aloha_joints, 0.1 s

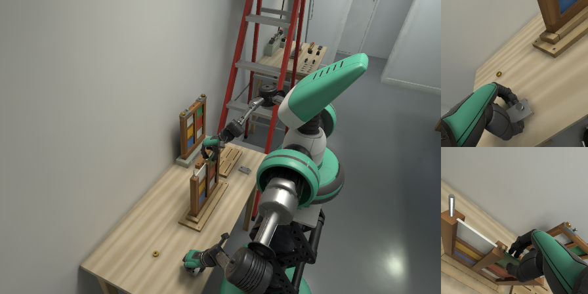R joints 83 38 -92 127 43 -86 89, 404 -33 282, 0 1 -100, 100 3 0, 17, tips 15 31 125, 24 63 126, 6 63 125, -10 41 66, -21 40 59. L joints -7 83 -54 116 -20 -32 102, 271 342 15, 0 0 -100, -100 2 0, 32, tips 15 -22 124, 23 -68 125, 6 -69 124, -10 -43 56, -22 -41 51. Torso joints 364. Base. Camera -33 886 1158, 30 -72 -62, -90 -43 5
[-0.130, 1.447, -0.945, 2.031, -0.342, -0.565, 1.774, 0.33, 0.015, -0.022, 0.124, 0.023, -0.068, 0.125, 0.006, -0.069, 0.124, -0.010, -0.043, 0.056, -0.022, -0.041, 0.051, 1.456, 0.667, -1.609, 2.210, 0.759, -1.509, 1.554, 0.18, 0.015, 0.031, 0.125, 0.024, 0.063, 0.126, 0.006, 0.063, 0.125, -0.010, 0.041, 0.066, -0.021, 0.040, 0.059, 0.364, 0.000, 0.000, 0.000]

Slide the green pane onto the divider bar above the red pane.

[-0.129, 1.444, -0.946, 2.028, -0.339, -0.564, 1.769, 0.18, 0.017, -0.042, 0.119, 0.022, -0.059, 0.123, 0.006, -0.061, 0.122, -0.010, -0.043, 0.055, -0.021, -0.041, 0.052, 1.466, 0.664, -1.595, 2.212, 0.778, -1.521, 1.549, 0.18, 0.015, 0.031, 0.125, 0.024, 0.062, 0.126, 0.006, 0.062, 0.125, -0.010, 0.041, 0.065, -0.021, 0.039, 0.060, 0.364, 0.000, 0.000, 0.000]
